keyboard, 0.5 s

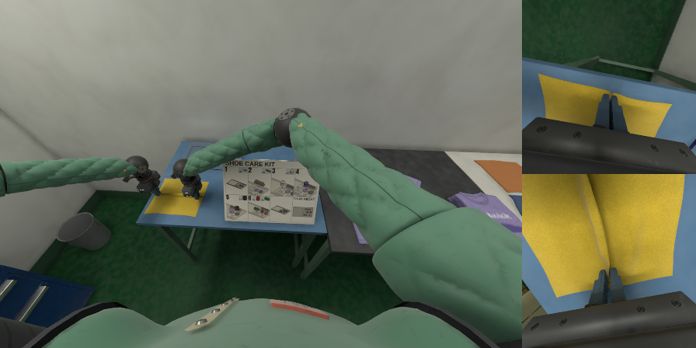R -330 760 515, 0 100 0, 9 0 100, 7. L -542 760 534, 0 100 0, 8 0 100, 3. Base. Head 0 48. Camera 773, 0 75 66, 100 -1 0

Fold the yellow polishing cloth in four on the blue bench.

R> d1 r25 w6 L> r25 w6 x1
